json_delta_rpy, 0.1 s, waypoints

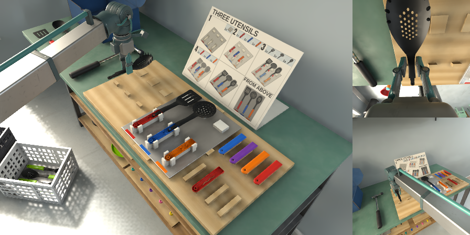R 888 269 83, 0 0 -100, -1 -100 0, 23. Base. Camera 433 -600 776, 44 54 -71, 77 -63 0

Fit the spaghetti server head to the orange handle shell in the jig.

{"arm": {"position": {"x": 4.1, "y": -55.0, "z": 22.0}, "rotation": {"roll": 0.0, "pitch": 0.1, "yaw": 0.0}, "grip": 0.00}, "base": {"forward": -0.4, "left": 0.1, "turn_left": 0.0}}
